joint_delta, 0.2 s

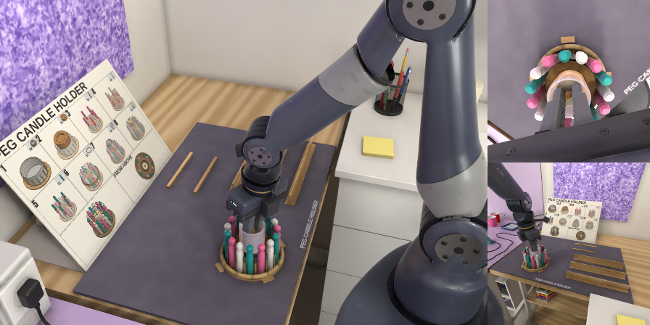R joints -23 24 114 -7 35 33, 389 126 892, 15 -1 -99, -9 -100 0, 13. Torso joints 480. Base. Camera -78 623 1567, 56 -57 -60, -72 -70 -1

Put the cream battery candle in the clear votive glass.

R500491498502511498510 B500500500
